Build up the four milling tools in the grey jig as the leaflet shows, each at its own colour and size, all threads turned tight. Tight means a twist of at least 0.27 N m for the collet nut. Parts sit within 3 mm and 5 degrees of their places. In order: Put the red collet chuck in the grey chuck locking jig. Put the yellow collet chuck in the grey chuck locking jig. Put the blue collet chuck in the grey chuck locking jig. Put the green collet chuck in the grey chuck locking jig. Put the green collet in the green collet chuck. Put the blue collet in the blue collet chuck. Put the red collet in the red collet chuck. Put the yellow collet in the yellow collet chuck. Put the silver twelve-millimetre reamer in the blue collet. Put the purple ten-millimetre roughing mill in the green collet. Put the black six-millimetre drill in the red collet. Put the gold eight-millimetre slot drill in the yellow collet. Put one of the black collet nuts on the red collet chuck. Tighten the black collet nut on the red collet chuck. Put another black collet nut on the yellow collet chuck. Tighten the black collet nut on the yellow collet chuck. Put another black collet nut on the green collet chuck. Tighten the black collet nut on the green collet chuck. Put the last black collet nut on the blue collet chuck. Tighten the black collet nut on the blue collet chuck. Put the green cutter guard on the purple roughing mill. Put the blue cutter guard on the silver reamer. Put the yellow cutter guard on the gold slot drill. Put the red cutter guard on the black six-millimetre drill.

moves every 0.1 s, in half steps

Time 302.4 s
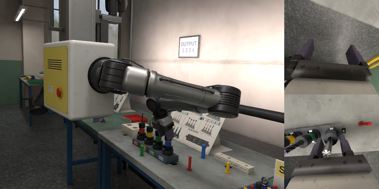C507 R532584519529593524564500423046e571529449 L428587598500600500562500421094e351565592

R507500495500390500500e505456421
R507500495500392500500
R509500498500398500500e502444447
R509498498500402502500e500442469
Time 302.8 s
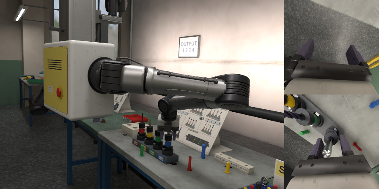C507 R534584518504593537600500490046e571519434 L428587598500600500562500421094e351565592

R510498502500406500500e501450482
R507498503502412500500
R506500503500416500500
R506500503500414500500
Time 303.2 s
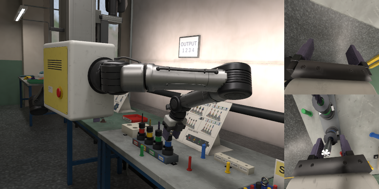C507 R535584518480593532585500552046e572510433 L428587598500600500562500421094e351565592

R505500505500414500500
R505498505500410500500
R505500507500402500500
R502500509500394500500
